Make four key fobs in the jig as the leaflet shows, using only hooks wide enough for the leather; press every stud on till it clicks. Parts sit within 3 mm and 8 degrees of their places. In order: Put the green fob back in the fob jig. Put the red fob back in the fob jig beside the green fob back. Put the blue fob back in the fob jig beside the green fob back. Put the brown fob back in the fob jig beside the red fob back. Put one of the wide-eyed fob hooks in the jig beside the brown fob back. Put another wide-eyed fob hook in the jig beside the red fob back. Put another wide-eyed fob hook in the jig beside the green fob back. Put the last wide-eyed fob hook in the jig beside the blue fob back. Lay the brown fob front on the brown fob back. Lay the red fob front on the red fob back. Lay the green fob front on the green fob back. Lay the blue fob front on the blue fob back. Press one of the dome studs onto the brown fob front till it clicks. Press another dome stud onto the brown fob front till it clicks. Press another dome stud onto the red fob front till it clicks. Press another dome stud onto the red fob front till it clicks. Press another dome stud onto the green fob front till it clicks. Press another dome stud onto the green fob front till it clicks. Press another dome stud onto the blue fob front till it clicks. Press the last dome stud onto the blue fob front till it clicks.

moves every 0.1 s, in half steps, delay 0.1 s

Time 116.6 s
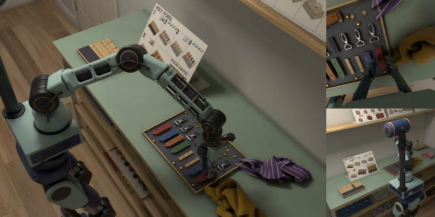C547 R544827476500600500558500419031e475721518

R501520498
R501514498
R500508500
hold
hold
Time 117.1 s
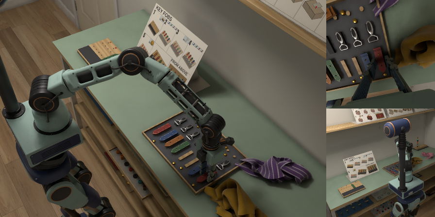C547 R544832476500600500558500419031e476724517

R500500500500500500488
hold
hold
hold
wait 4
R500494500
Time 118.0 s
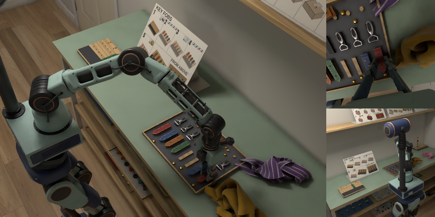C547 R544832476500600500558500419024e476724517

R500486500
R500474500
R500470500
R500472500
R500480500
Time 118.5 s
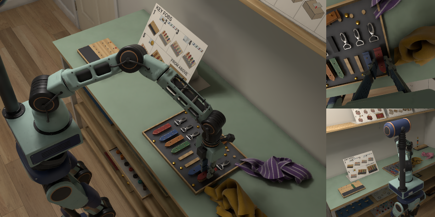C547 R543826476500600500558500419024e475721517

R500490500
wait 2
R500500500
R499500502
R494500511500496500500
R486500522500492500500
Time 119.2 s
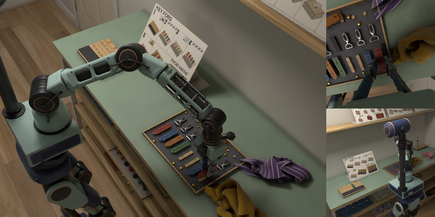C547 R543824476500600500558500419024e474720518

R474498543500484500500
R461498563500476500500
R452498581500466500500
R444498591499460502500
R440498596500456503500
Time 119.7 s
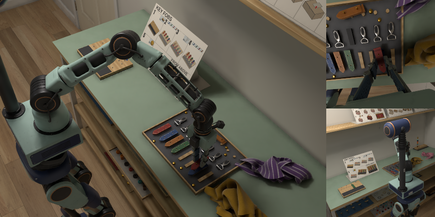C547 R535824489501600500573499431024e468710526

R440498596500454503500
R442498594500454503500
R442498594502456501500
R440498596502456501500
R442498594500454503500
